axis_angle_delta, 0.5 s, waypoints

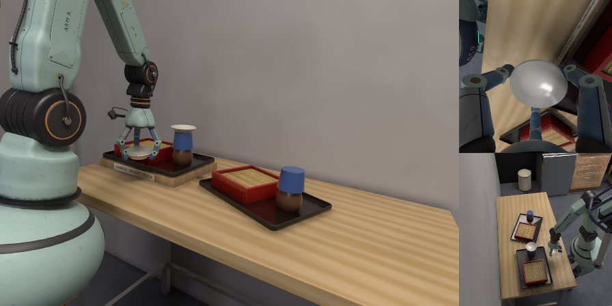R 261 75 106, -3 2 -100, 100 0 -3, 71, tips 0 -47 147, 37 21 147, -36 21 146. Base. Camera -282 -651 355, 80 55 -25, 58 -81 8

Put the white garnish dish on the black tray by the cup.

position: 4.6 -11.5 3.6; rotation: -0.52 -0.83 0.19 2.3; gripper: 6.9; thumb: 0.0 0.1 0.0; index: -0.1 0.0 0.0; middle: 0.0 -0.1 0.0
base: -0.1 -0.1 0.0
